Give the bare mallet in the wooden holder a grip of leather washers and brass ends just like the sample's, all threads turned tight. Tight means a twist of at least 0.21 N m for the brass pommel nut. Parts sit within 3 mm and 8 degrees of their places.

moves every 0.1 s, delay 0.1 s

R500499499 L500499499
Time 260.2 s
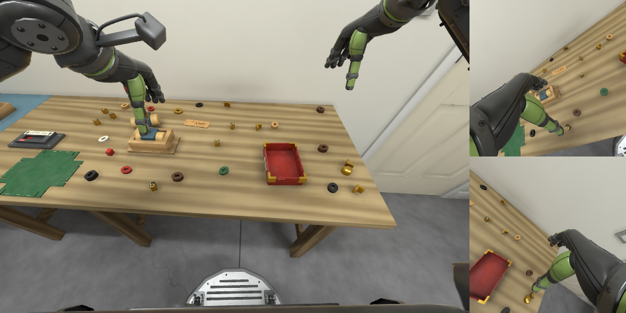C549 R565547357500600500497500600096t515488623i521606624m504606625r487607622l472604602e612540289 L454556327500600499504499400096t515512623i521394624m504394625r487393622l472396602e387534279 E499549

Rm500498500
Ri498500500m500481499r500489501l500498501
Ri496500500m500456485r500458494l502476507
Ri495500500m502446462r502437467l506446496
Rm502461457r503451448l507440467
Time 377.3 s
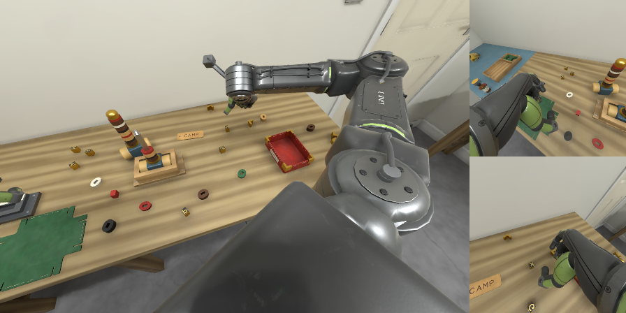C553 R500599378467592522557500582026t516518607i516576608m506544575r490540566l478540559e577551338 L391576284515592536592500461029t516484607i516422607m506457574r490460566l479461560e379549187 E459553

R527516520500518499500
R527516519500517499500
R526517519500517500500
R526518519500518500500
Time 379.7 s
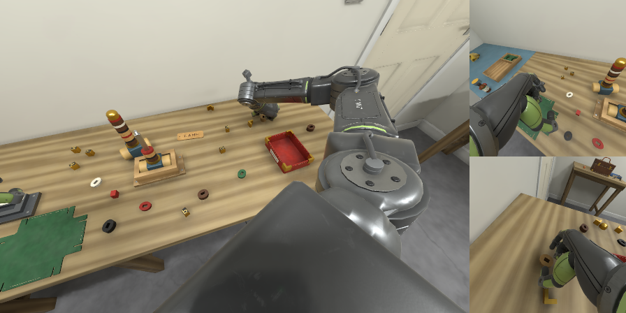C553 R532629403492592538598500520026t516518607i516576608m506544575r490540566l478540559e570560341 L391577284515592536592500461029t516484607i516422607m506457574r490460566l479461560e379549187 E459553

R500502499501501500500
R501507499
R501510499500501499500
R501510499
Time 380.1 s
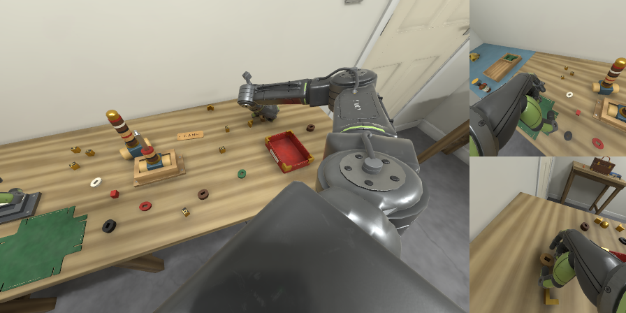C553 R532631403492592538598500519026t516518607i516576608m506544575r490540566l478540559e570560341 L391577284515592536592500461029t516484607i516422607m506457574r490460566l479461560e379549187 E459553

R501507499
R500504499
hold
hold
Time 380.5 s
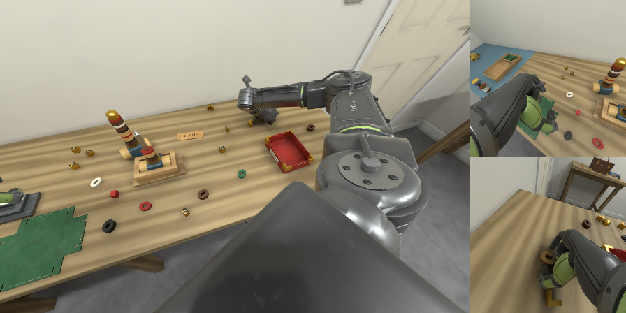C553 R532635403493592538598500519026t516518607i516576608m506544575r490540566l478540559e568562341 L391577284515592536592500461029t516484607i516422607m506457574r490460566l479461560e379549187 E459553

hold
Rt501505500i501495500
hold
Ri501495500
Ri500495500
Ri500495500
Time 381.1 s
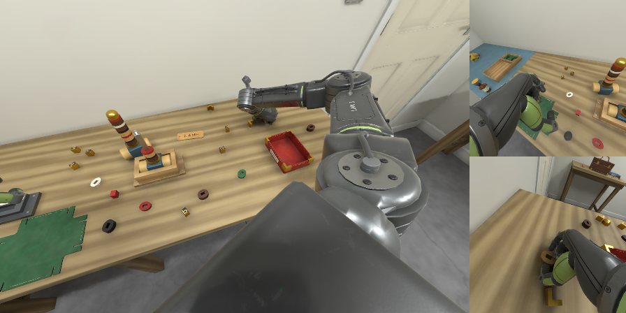C553 R532635403493592538598500519019t517523607i517571608m506544575r490540566l478540559e568562341 L391577284515592536592500461029t516484607i516422607m506457574r490460566l479461560e379549187 E459553

Rt500502500i500495500
Rt501503500i501495500
Rt501504500i501497500
Rt500502498i500498498m500500499
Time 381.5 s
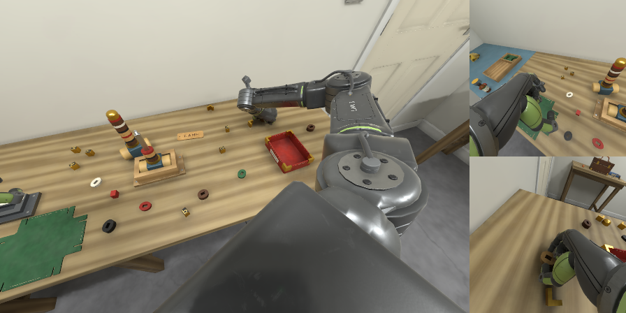C553 R532635403493592538598500519015t517525607i517566608m506544575r490540566l478540559e568562341 L391577284515592536592500461029t516484607i516422607m506457574r490460566l479461560e379549187 E459553

Rt500504497i501495497m500500497r500500497l501500498
Rt500507497i501492496
Rt500506498m500500497r500500497l501500497
Rt500507498i501491497m500500497r500500497
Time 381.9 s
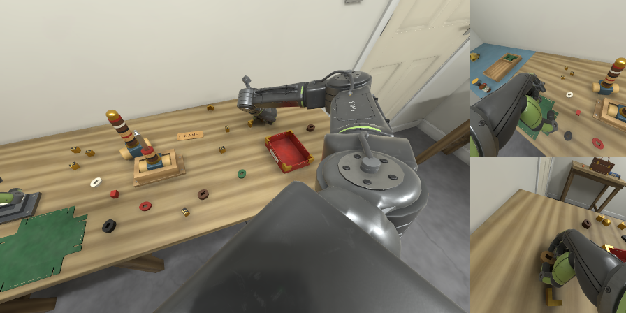C553 R532635403493592538598500519013t517526606i518565607m506544572r490540564l479540558e568562341 L391577284515592536592500461029t516484607i516422607m506457574r490460566l479461560e379549187 E459553

Rm500500497r500500497l500500498
R500496499m500500497r500500497l500500498
R499491498500499500500
R496483496500496501500t500507497m500500497r500501497l500501498
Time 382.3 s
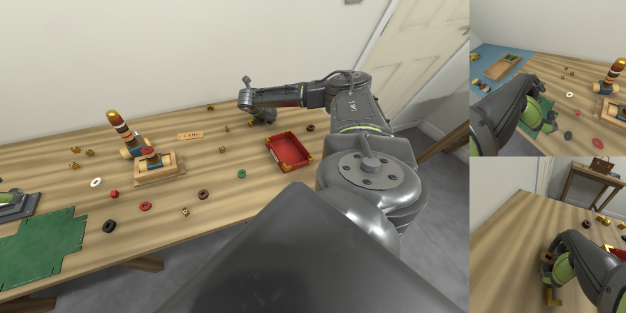C553 R532634403493592538598500519013t517527607i517565608m506544568r490540560l479540555e568562341 L391577284515592536592500461029t516484607i516422607m506457574r490460566l479461560e379549187 E459553

R491475493500493501500
R487470489500489500500m500500497l500501498e510488497
R481469485500485500500e510486497
R478470483500483500500m500501498r499501499l500501498
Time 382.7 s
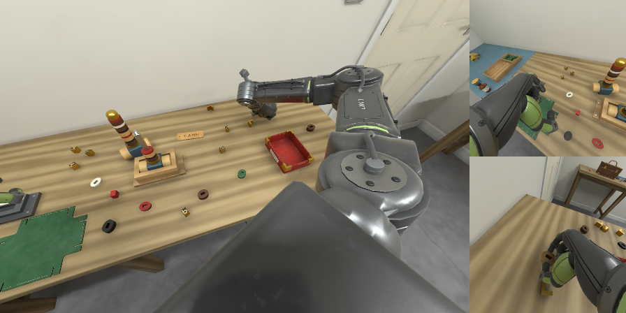C553 R528625401488592537596500529013t517527607i517565608m506544565r490541558l478541553e572558340 L391577284515592536592500461029t516484607i516422607m506457574r490460566l479461560e379549187 E459553

R475472481500482500500
R473474481500482500500
R472476480500482500500i502491496r500501499
R471477479500482500500
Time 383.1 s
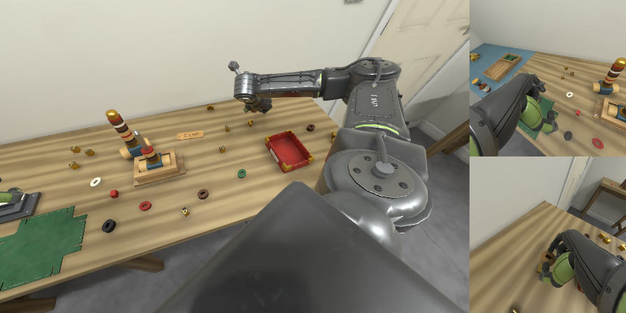C553 R517613393479592533584500554013t517527607i517565608m506545563r490542557l478542551e576554339 L391576284515592536592500461029t516484607i516422607m506457574r490460566l479461560e379549187 E459553

R471478479500482500500
R471479479500482500500
R470480479500482501500
R470481478500482501500
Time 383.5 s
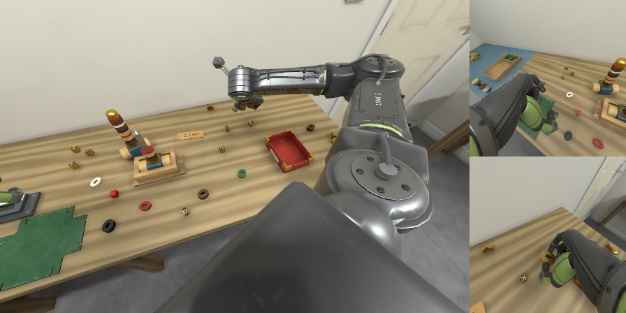C553 R504603383471592526567500575013t517527607i518565608m506545563r490542556l478542551e576552339 L391577284515592536592500461029t516484607i516422607m506457574r490460566l479461560e379549187 E459553

R470481478500482500500e493492505
R469481478500482500500e491492504
R469482478500482500500
R470483478500482500500
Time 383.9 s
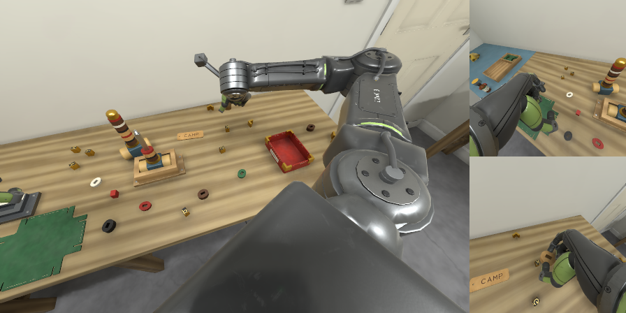C553 R491595374465592517544500590013t517527607i518565608m506545563r490542556l478542551e572550341 L391577284515592536592500461029t516484607i516422607m506457574r490460566l479461560e379549187 E459553

R469483478500482501500
R469484477500482501500
R468484477500482500500
R468485478500482500500
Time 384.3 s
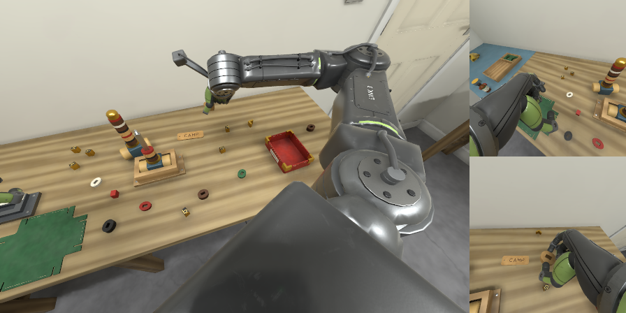C553 R477589364462592507518500598013t517527607i518565608m506545563r490542556l478542551e567549343 L391577284515592536592500461029t516484607i516422607m506457574r490460566l479461560e379549187 E459553

R468485478500482500500e483493506
R469486477499482501500e483492505
R468487477500482501500e481494505
R468489477500482500500e478496505
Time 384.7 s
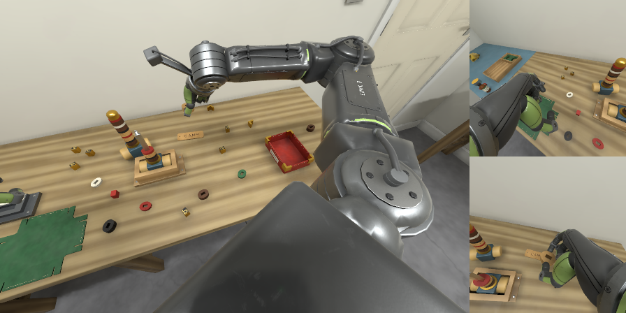C553 R463583353461592496490500600013t517527607i518565608m506545563r490542556l478542551e559546345 L391577284515592536592500461029t516484607i516422607m506457574r490460566l479461560e379549187 E459553

R467490476500482500500e477496505
R469492477500483501500e476496503
R472497480500485501500e477498502
R477501483500488500500
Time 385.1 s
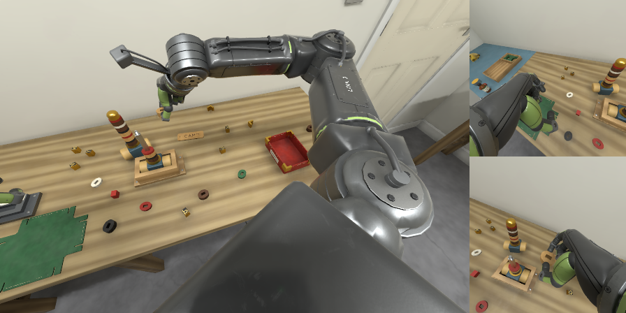C553 R448579343464592486464500593013t517527607i518565608m506545563r490542556l478542551e549544347 L391577284515592536592500461029t516484607i516422607m506457574r490460566l479461560e379549187 E459553

R482502487500492500500
R488505490499496501500 L501499499
R494504494500498501500
R498501497
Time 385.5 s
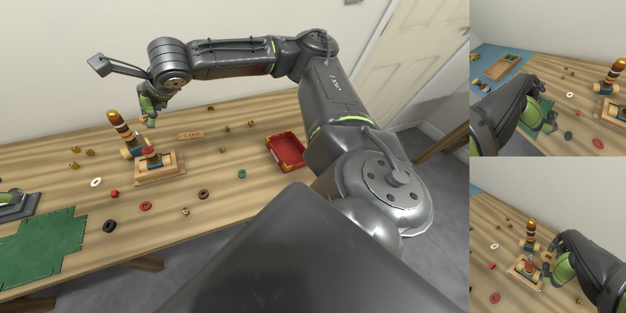C553 R440580337466592481452500588013t517527607i518565608m506545563r490542556l478542551e541545348 L392577284515592536592500461029t516484607i516422607m506457574r490460566l479461560e379549187 E459553

hold
hold
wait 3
R502500500
hold
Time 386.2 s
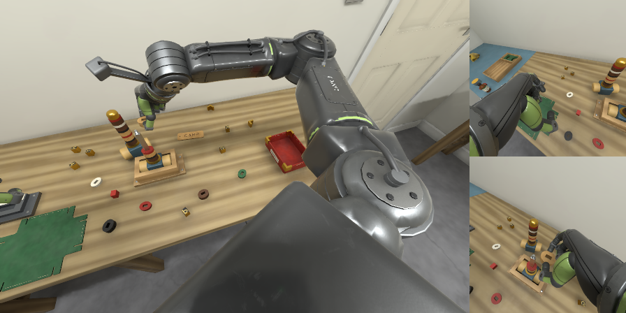C553 R439581336466592481451500587013t517527607i518565608m506545563r490542556l478542551e541545348 L391577284515592536592500461029t516484607i516422607m506457574r490460566l479461560e379549187 E459553

hold
hold
R496499497500501500500
R490499494500502500500
R486500492500503500500
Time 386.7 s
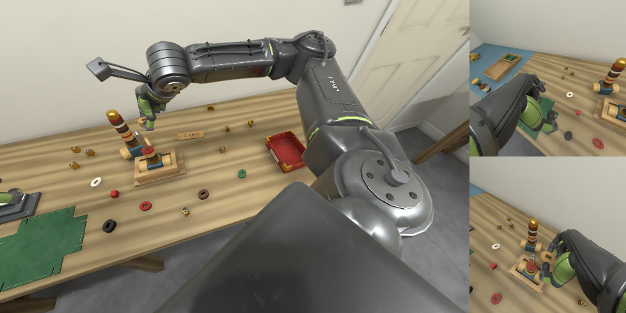C553 R439581336466592481452500588013t517527607i518565608m506545563r490542556l478542551e540545348 L391577284515592536592500461029t516484607i516422607m506457574r490460566l479461560e379549187 E459553

R485500491500503500500
R489501493500502500500
R494502496
R498504498500501500500
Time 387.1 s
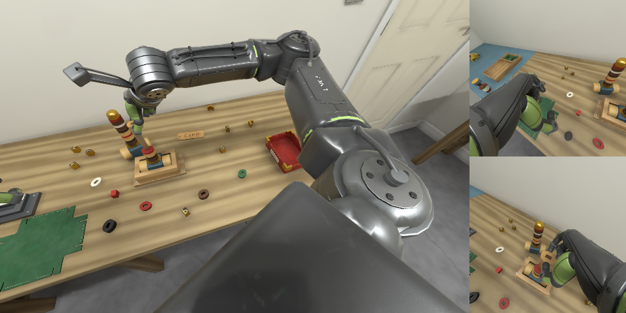C553 R433582333465592482455500589013t517527607i518565608m506545563r490542556l478542551e532545348 L392577284515592536592500461029t516484607i516422607m506457574r490460566l479461560e379549187 E459553

R500507499
R501509499
R501510499
R501514500e500504500
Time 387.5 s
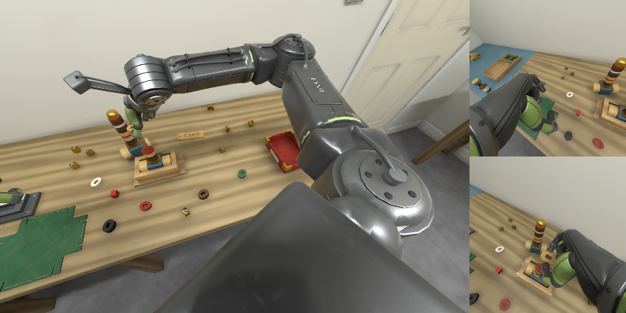C553 R432585332465592483456500590013t517527607i518565608m506545563r490542556l478542551e531547347 L392577284515592536592500461029t516484607i516422607m506457574r490460566l479461560e379549187 E459553

R502519500
R502524500
R502528500
R501526500
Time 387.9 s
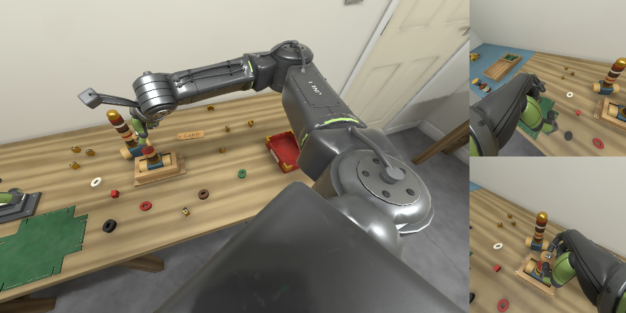C553 R432594332465592483456500590013t517527607i518565608m506545563r490542556l478542551e531550348 L392577284515592536592500461029t516484607i516422607m506457574r490460566l479461560e379549187 E459553

R501522499
R502514499
R501506500
R501502500
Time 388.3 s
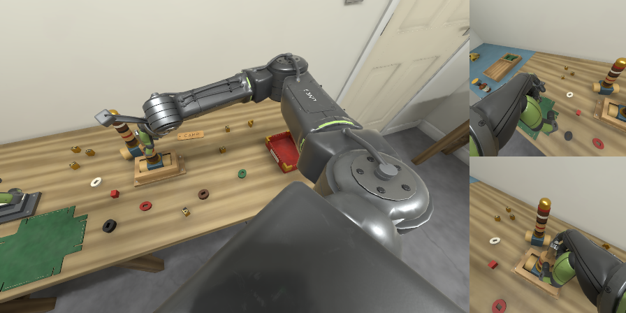C553 R432603332465592483456500590013t517527607i518565608m506545563r490542556l478542551e531556347 L392577284515592536592500461029t516484607i516422607m506457574r490460566l479461560e379549187 E459553

hold
hold
Rt501505498i501493496r500501500
Rt500502499i500497499r500501500
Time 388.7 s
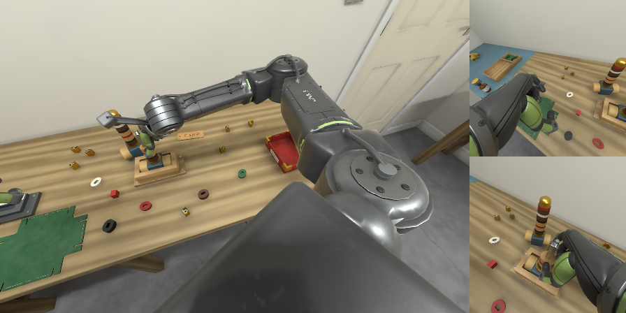C553 R432604332465592483456500590013t517527607i518565608m506545563r490542556l478542551e531556347 L392577284515592536592500461029t516484607i516422607m506457574r490460566l479461560e379549187 E459553

Rt500499500i500501500r500499500
Rt499496501i500503500r500499500
Rt499494500i500505500
Rt498490500i498513499m500499505r500499504l500498504
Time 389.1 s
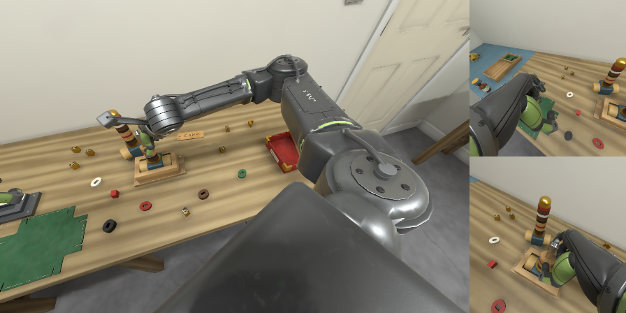C553 R432604332465592483456500590016t517525607i518567608m506545563r490542556l478542551e531556347 L391577284515592536592500461029t516484607i516422607m506457574r490460566l479461560e379549187 E459553

Ri498510500m500498507l500499503
Rt500496499i499505499m500499507r500499507l501498506
Rm500500506
Rr500500504l500500503
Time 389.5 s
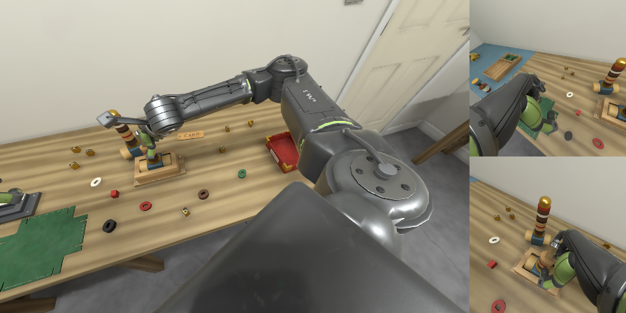C553 R432604332465592483456500590030t516516607i516578608m506543570r490541561l478540555e531556347 L392577284515592536592500461029t516484607i516422607m506457574r490460566l479461560e379549187 E459553

Rr500500502l500500502
Rr500500502
Rm500500501
R502499500t500501500l500500501
R508497503t500503500i500497500m500500499r500500499l501500500
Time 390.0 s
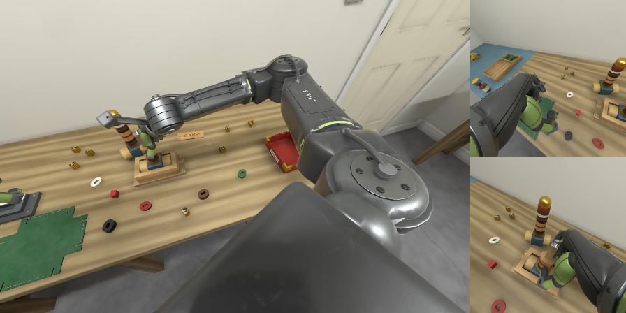C553 R432604332465592483456500590029t516516607i516577607m506543574r490540566l478539559e531556347 L392577284515592536592500461029t516484607i516422607m506457574r490460566l479461560e379549187 E459553

R515496507t500501500i499500500m500501500r500499500l501500501e515496501
R523494513500502500500i500499501m500500501r500500501e523494501
R530494519500505500500m500500501r500500501e529495500
R535494526500509500500i500499500e535495499
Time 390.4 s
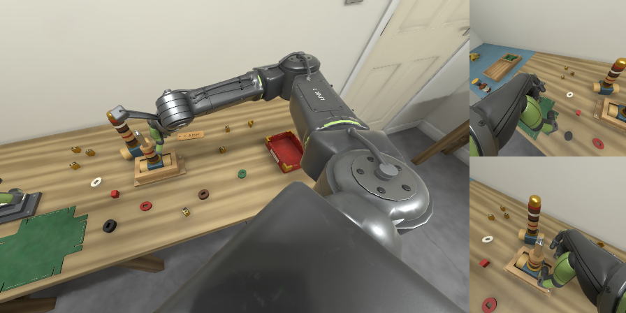C553 R439603337465592484458500591027t516518607i516576608m506544575r490540566l479539560e538555348 L392577284515592536592500461029t516484607i516422607m506457574r490460566l479461560e379549187 E459553

R537495530500512500500e535497497
R539497532500515500500e534498495
R540500533500516500500e534497494
R541501532500516500500
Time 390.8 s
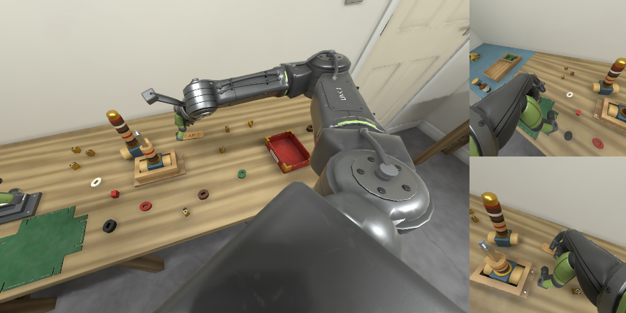C553 R455602351462592491476500597027t516518607i516576608m506544575r490540566l479539560e553554347 L391577284515592536592500461029t516484607i516422607m506457574r490460566l479461560e379550187 E459553

R542502530500517500500
R543501528500517500500
R545503526500517499500
R547504522500517499500
